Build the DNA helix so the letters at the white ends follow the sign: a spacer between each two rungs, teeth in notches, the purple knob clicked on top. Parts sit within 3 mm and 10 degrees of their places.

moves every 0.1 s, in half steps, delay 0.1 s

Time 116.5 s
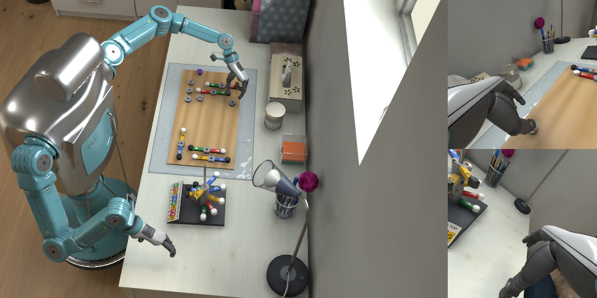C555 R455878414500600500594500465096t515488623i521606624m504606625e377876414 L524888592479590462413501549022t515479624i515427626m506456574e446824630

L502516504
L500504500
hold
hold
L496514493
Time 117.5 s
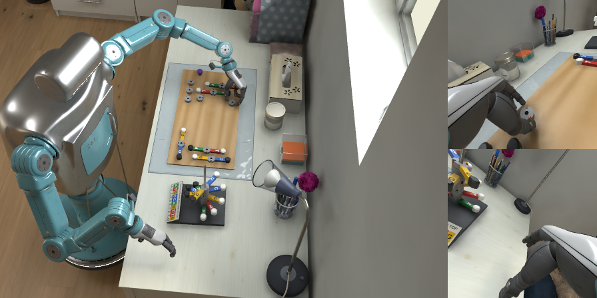C555 R455878414500600500594500465096t515488623i521606624m504606625e377875414 L523900591480591463412500548021t515478624i515429625m506456574e448827628

L500502500t500496500
Lt500496500i500504500
Lt500497499
Lt500490498i501511497m500500497
Lt501483495i502517494
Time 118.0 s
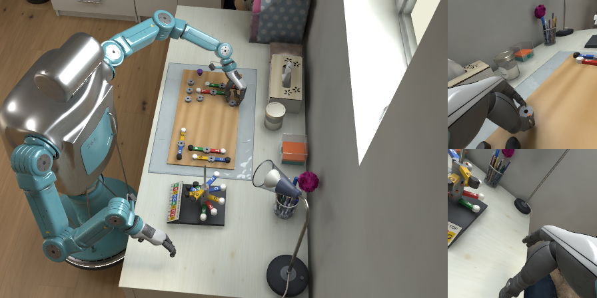C555 R455878414500600500594500465096t515488623i521606624m504606625e377875414 L523900591480591463412500548015t515474624i515433626m506456574e448828628

L500490500t502482495i503518494m500500497
L500468500t502480494i503518494m500500497
L497446490m500500497
L493434472500498500500m500500497
L488430448m500500497
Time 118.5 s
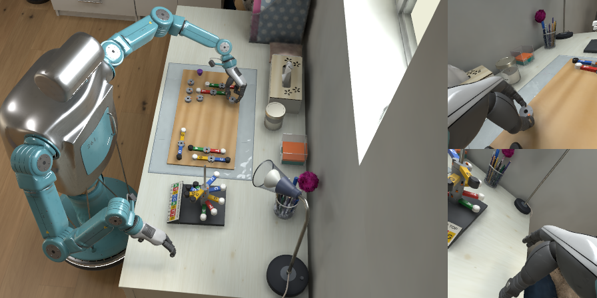C555 R455878414500600500594500465096t515488623i521606624m504606625e377875414 L523893590480591463412500547013t515473624i516435625m507456569e447825630

L483434426498496501500
L481438411498494501500m500500497
L478442406
L477442404500494500500m500500497
L479442403500494500500
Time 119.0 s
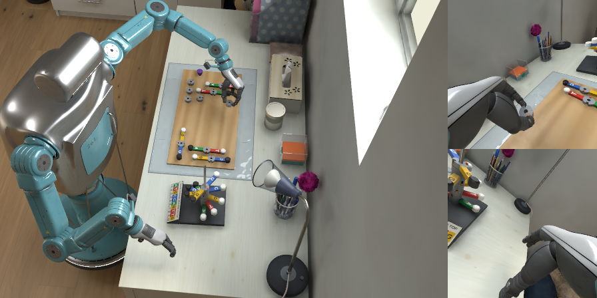C555 R455878414500600500594500465096t515488623i521606624m504606625e377875414 L518876569481591462410500544013t515473624i516435625m507456565e443819632

L479440403498494501500
L479442403498494501500m500499499
L479442403498494501500
L477442404498494501500e540500472
L477442404500494500500e547496464
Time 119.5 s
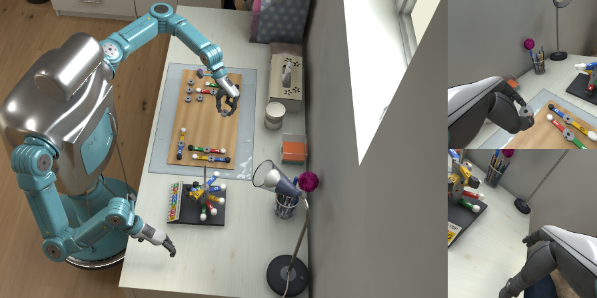C555 R455878414500600500594500465096t515488623i521606624m504606625e377875414 L512861544483591461408500539013t515473624i516435625m507455563e449820629

L479442403500494500500
L479442403
L479442403498494501500
L477442404
L477442404500494500500
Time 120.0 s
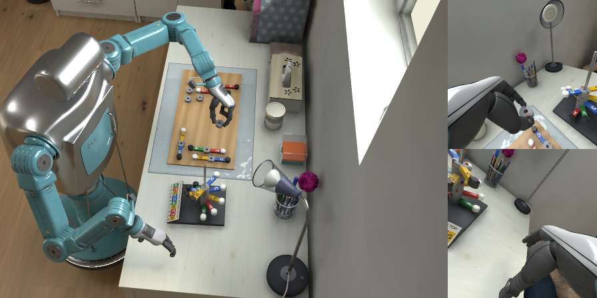C555 R455878414500600500594500465096t515488623i521606624m504606625e377876414 L507846519485590460406500535013t515473624i516435625m507455563e463819616

L479442403500494500500
L479442403499494498500e548470407
L477444404499494498500e540464409
L476448402
L478458401500496500500
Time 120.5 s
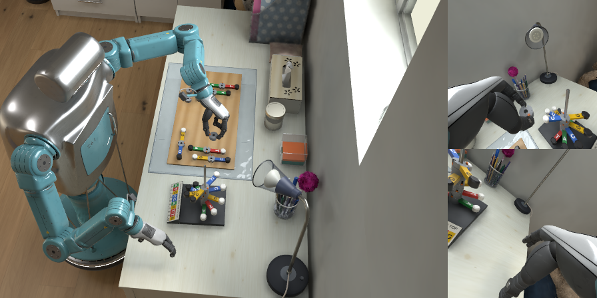C555 R455878414500600500594500465096t515488623i521606624m504606625e377876414 L501831494488591459405501530013t515473624i516435625m507455563e476813593

L478472401500496500500
L480486414500496500500
L485496434
L491502460
L497502484
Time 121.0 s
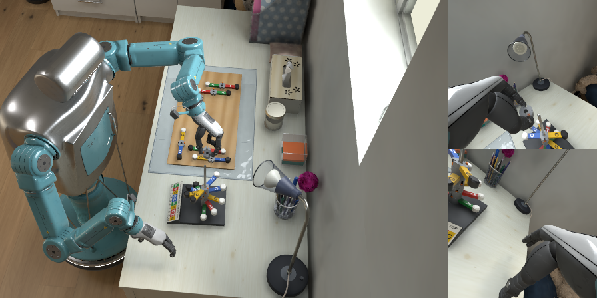C555 R455878414500600500594500465096t515488623i521606624m504606625e378876414 L496826473489591460404500527013t515473624i516435625m507455563e480808570

L499500498498498501500
hold
hold
L497508490e499496494
L495514480500502500500
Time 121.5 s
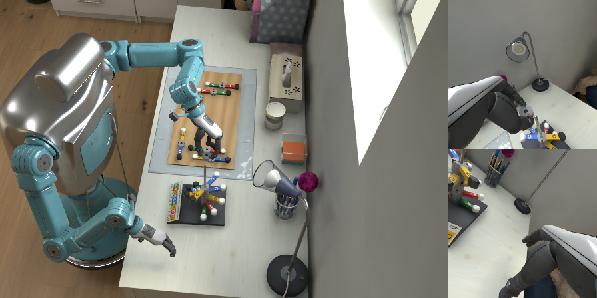C555 R455878414500600500594500465096t515488623i521606624m504606625e378876414 L496826471489590459404500527013t515473624i516435625m507455563e480808568

L494518478
L495522485
L498522492
L498522496
L500520500
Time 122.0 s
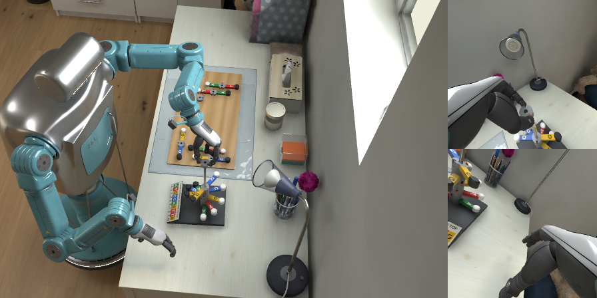C555 R455878414500600500594500465096t515488623i521606624m504606625e377875414 L495831468488590459404500527013t515473624i516435625m507455563e480809565

L500520500
L500526500
L500538500
L501556502
L501574502
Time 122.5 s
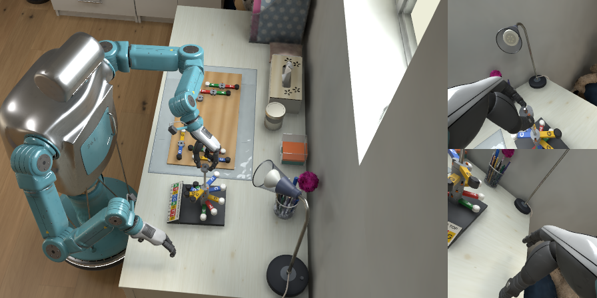C555 R455878414500600500594500465096t515488623i521606624m504606625e377875414 L495839467488590459404500527013t515473624i516435625m507455563e480813565

L500584500e498540510
L500588500e497540508
L500580500e496538506
L500570500
L500548500
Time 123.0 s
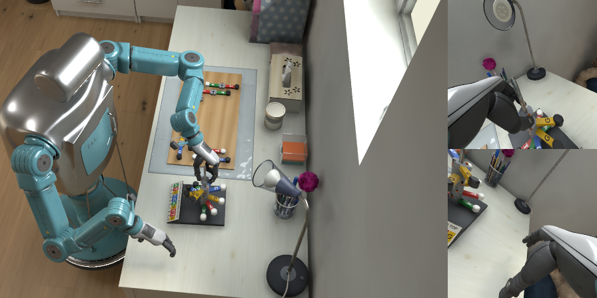C555 R455878414500600500594500465096t515488623i521606624m504606625e377876414 L495860468488590459404500528013t515473624i516435625m507455563e480824568

L500530500
L500518500
L500514500
L500508500
hold
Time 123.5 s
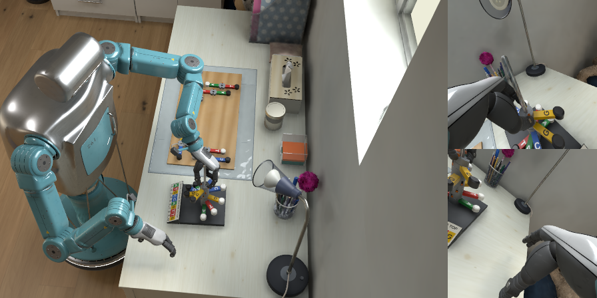C555 R455878414500600500594500465096t515488623i521606624m504606625e377876414 L495867468488590459404500527013t515473624i516435625m507455563e479828568

hold
Lt501490498i501509498
Lt499500500i500501500
Lt500501500i500499500
Lt500502500i500499500
Lt500502500i500498500
Lt500502500i500498500
Lt500503500i500497500
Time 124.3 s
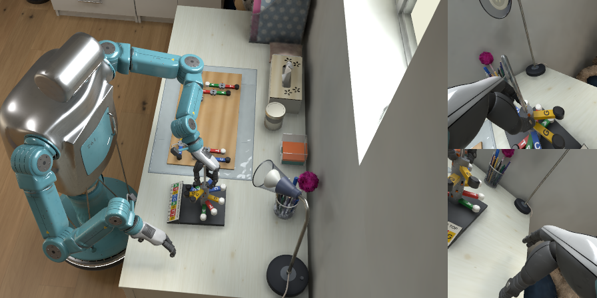C555 R455878414500600500594500465096t515488623i521606624m504606625e377876414 L495867468488590459404500527018t515476624i515431625m507455563e479829568

Lm500501503
Li500497500m500501507
Lm500502507
L502488504m500500506
L503470510m500500505
L508458530
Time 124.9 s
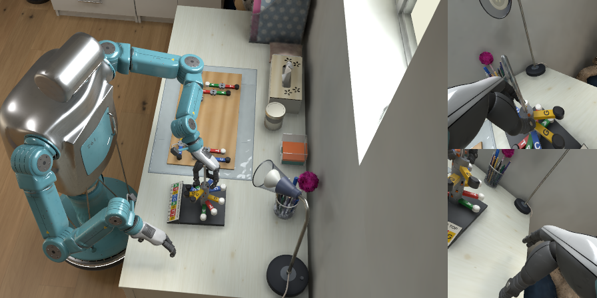C555 R455878414500600500594500465096t515488623i521606624m504606625e377876414 L495866468488590459404500527021t515479624i515428625m507457570e479828568

L514458556502498499500
L520472582500494500500e496480573
L521492597500486500500e488490588
L521510606500480500500e480498590
L521518610500474500500e474502591
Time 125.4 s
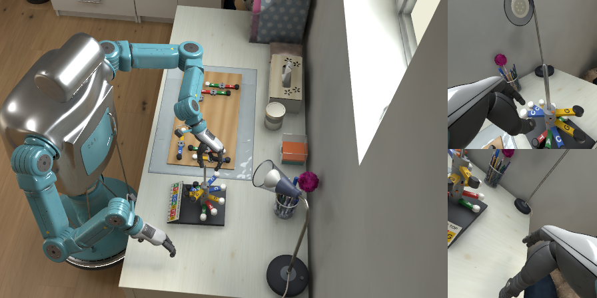C555 R455878414500600500594500465096t515488623i521606624m504606625e378876414 L499858483491590458403500523021t515479624i515427625m507457574e478824583

L520522613501472502500
L518522614501472502500
L516522615500472500500m500500501
L516522615502472499500
L516522615502472499500
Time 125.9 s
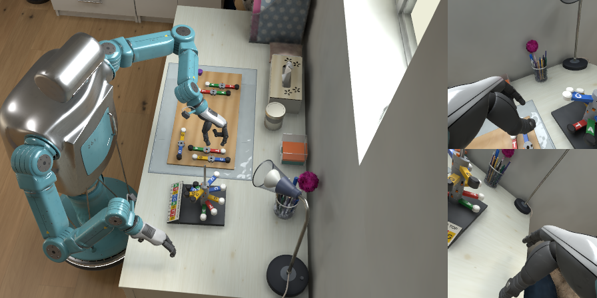C555 R455878414500600500594500465096t515488623i521606624m504606625e378876414 L504863513501590457400500499021t515479624i515427625m507457574e469825606

L514522614501472502500e442484573
L511524613501472502500e440480568
L511522613500472500500
L509524614500472500500
L507522615500472500500
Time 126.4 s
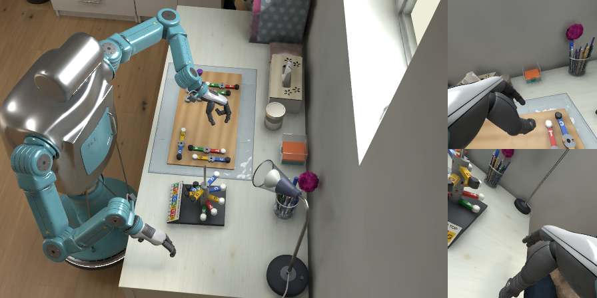C555 R455877414500600500594500465096t515488623i521606624m504606625e377875414 L508869542511590459404500474021t515479624i515427625m507457574e454822625

L506522615502472499500
L503522615502472499500
L500524614501472502500
L498522614501470502500
L497522615500470500500
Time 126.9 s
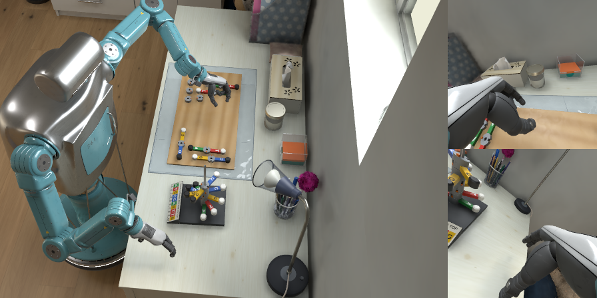C555 R455878414500600500594500465096t515488623i521606624m504606625e377875414 L510875572521590463413500450022t515479624i515427625m507457574e437815636

L494522614500472500500e445478520
L493524613500472500500
L493524608500472500500
L495534603502474499500
L499542592502476499500
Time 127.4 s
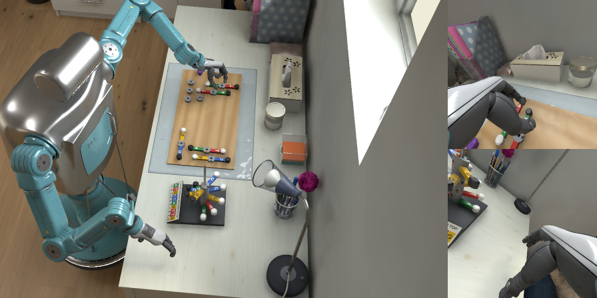C555 R455877414500600500594500465096t515488623i521606624m504606625e377875414 L509881602530590469429500430022t515479624i515427625m507457574e424809641

L500548569500482500500
L504550540501490502500
L506538517500494500500
L504520503
L500504500
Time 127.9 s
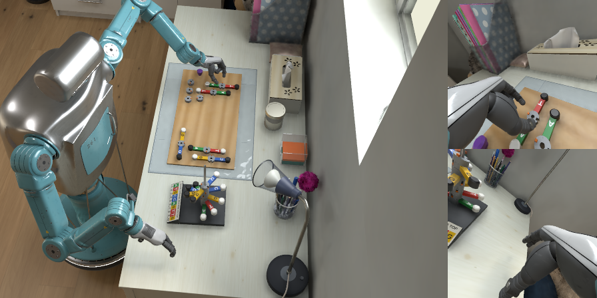C555 R455878414500600500594500465096t515488623i521606624m504606625e377875414 L509892618534590474439500421022t515479624i515427625m507457574e424810641

hold
hold
L506516495
L513530489
L512536492
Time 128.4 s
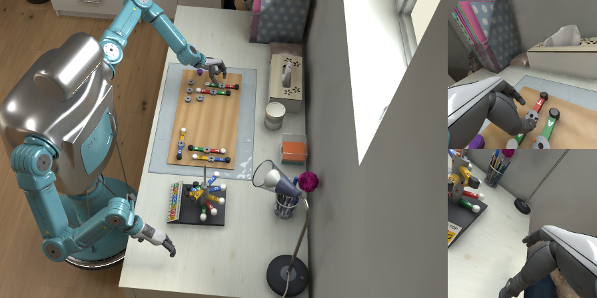C555 R455877414500600500594500465096t515488623i521606624m504606625e377875414 L510895617534590474440500420022t515479624i515427625m507457574e426811640

L507530496t500498500i500502500
L502520499t500496500i500504500
L500510500t500496500i500504500
Lt500496500i500504500
Lt500496500i500504500
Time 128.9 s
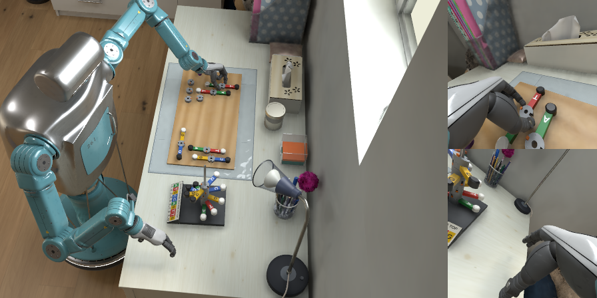C555 R455878414500600500594500465096t515488623i521606624m504606625e377875414 L511901616534590474439500420016t515475624i515431625m507457574e430814639

Li500505500
Lt500495499i501506499m500500499
Lt501488497i502513496m500500497
L499488498t501481495i502518494
L499468498i502517494m500500497
L499446494502502499500t501480494i502518494m500500497
L500432482500506500500m500500497
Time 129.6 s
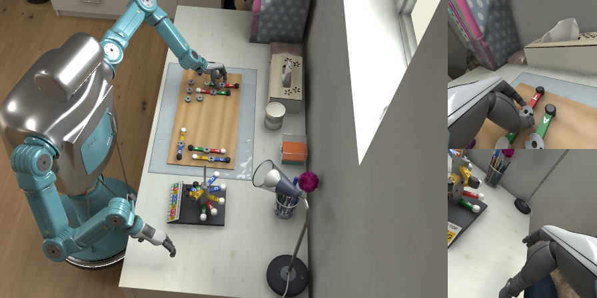C555 R455878414500600500594500465096t515488623i521606624m504606625e377875414 L511898616534590474440500420013t515473624i515434625m507457571e429813639

L498428461500514500500t502480494m500500497
L494434434500524500500
L492440412500530500500m500500497
L493444403500532500500
L493446399500532500500m500500497
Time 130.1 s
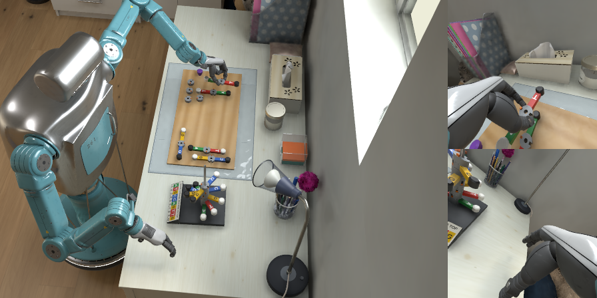C555 R455878414500600500594500465096t515488623i521606624m504606625e377875414 L510881603530590470428500430012t515473624i515434625m507457567e424809641

L493448399500534500500
L493448399498534501500
L493446401498534501500m500499498
L493446401500532500500
L493446399500532500500
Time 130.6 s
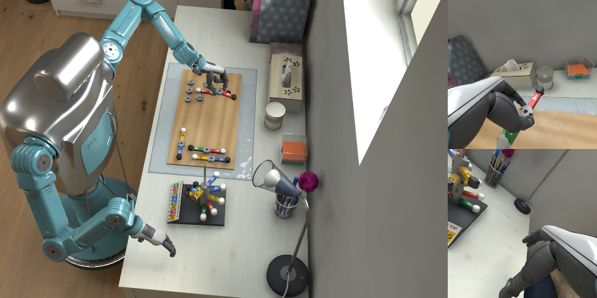C555 R455878414500600500594500465096t515488623i521606624m504606625e377875414 L507867577519590462411500455013t515473624i515434625m507456564e429810639

L493448399500534500500
L493448399498534501500
L493446399498534501500
L493446399500534500500e570510457
L493446399500532500500
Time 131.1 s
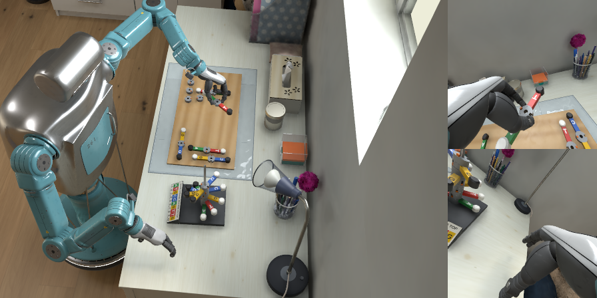C555 R455878414500600500594500465096t515488623i521606624m504606625e377875414 L505853550507591458401500483013t515473624i515434625m507456563e444816632

L494446398500532500500
L494446398498534501500
L493446399497534499500
L493448399499532498500
L492450397500532500500
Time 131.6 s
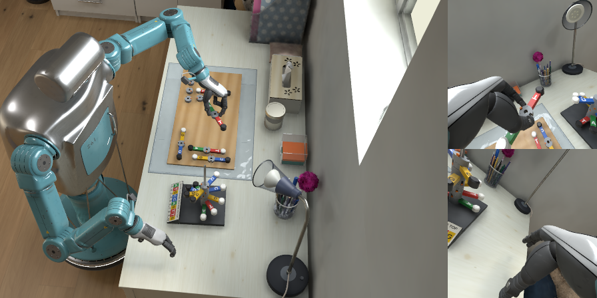C555 R455878414500600500594500465096t515488623i521606624m504606625e377876414 L502839524494591458401500513013t515473624i515434625m507456563e463816616

L493456396500532500500e551478414
L493462394498530501500
L493470394497528499500
L491478395499526498500
L491484395499524498500
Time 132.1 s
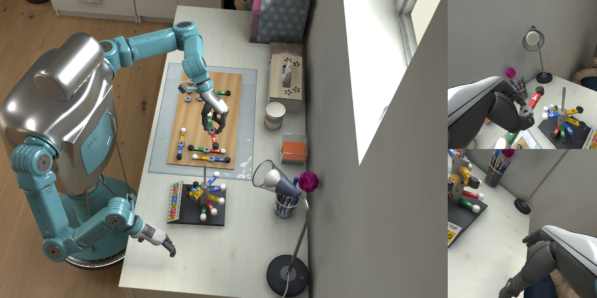C555 R455877414500600500594500465096t515488623i521606624m504606625e377875414 L500828497483591461408500540013t515473624i515434625m507456563e476812594

L492492397500522500500
L493498410500518500500
L495500431497514499500
L498500459497508499500
L498500483
